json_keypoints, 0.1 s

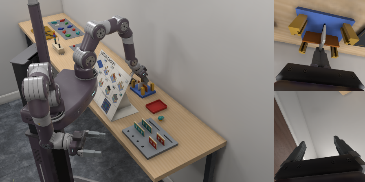R 369 -309 276, 97 24 -7, -24 97 5, 94. L 292 558 55, 29 41 -86, -81 59 1, 4. Base. Camera 864 -1217 1238, -28 78 -56, 95 32 -2
{"right": {"points": [253.0, -338.5, 284.9, 382.8, -364.5, 273.2, 355.4, -254.0, 279.4]}, "left": {"points": [256.9, 508.8, 158.8, 282.3, 565.1, 55.2, 301.5, 551.0, 55.0]}, "base": [0.0, 0.0, 0.000]}

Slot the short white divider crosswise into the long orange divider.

{"right": {"points": [253.0, -338.4, 284.8, 382.7, -364.4, 273.1, 355.4, -253.9, 279.4]}, "left": {"points": [257.6, 508.5, 157.2, 284.3, 563.4, 53.4, 300.6, 551.5, 53.2]}}
